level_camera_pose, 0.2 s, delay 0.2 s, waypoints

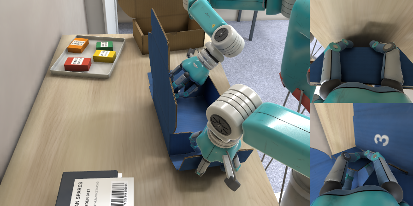R 49 543 759, -70 70 -12, 60 49 -63, 1, tips 0 -7 122, 7 0 122, 0 8 123, -8 0 121. L 124 520 480, -2 92 39, -61 30 -74, 51, tips 0 34 124, 33 0 123, 0 -31 123, -31 0 123. Base. Camera 573, 0 61 79, 100 0 0
R512636440430570488560549437001t500500500i500500500m500500500r500500500 L531630370498592539439530426051t500500500i500500500m500500500r500500500 B500500500

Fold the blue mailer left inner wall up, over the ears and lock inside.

R512639440428569491558552437000t500520485i470500475m500468473r527500478 L529622380500596526440521423050t500497499i497500500m500498500
